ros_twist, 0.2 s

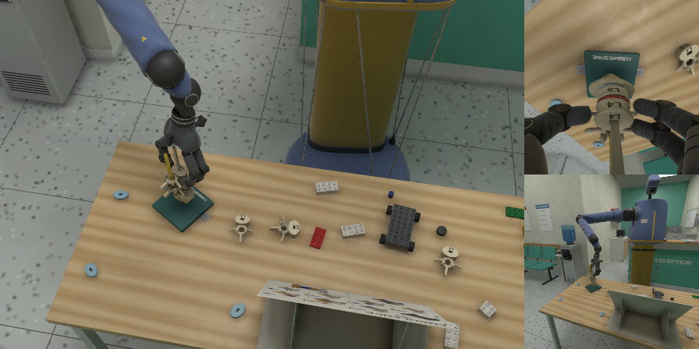R 530 -545 154, 26 -15 -95, 63 77 5, 52, tips 0 -37 160, 15 37 163, -15 37 163. Base. Camera 1377 -249 1415, -56 -5 -83, -6 100 -1

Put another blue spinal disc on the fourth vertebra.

twist: {linear: {x: -0.008, y: 0.008, z: 0.031}, angular: {x: 0.00, y: 0.00, z: 0.02}}
gripper: {position: 0.052}
thumb: {thumb_x: 0.000, thumb_y: 0.001, thumb_z: 0.005}
index: {index_x: 0.000, index_y: 0.000, index_z: 0.000}
middle: {middle_x: 0.000, middle_y: 0.000, middle_z: 0.000}
cmd_vel: {linear: {x: 0.000, y: 0.000}, angular: {z: 0.00}}
